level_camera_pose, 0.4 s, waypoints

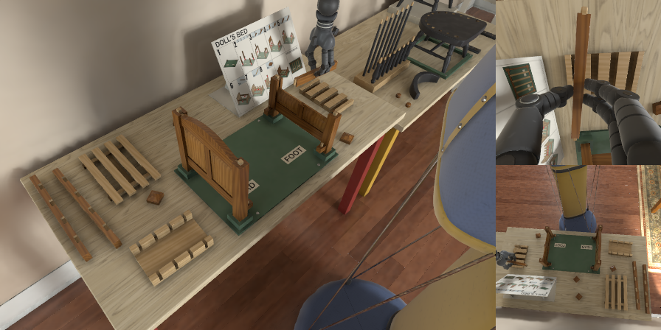R 303 825 1212, 2 100 -4, 58 -4 -81, 12, tips 0 -18 176, 15 17 178, -15 16 178. Base. Camera 1694, 2 77 64, 100 -2 0
R576706553502600496558496419012t500500500i500500500m500500500 B500500500

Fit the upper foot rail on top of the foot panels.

R577678537501600495518495402000t500522490i500484493m500482493
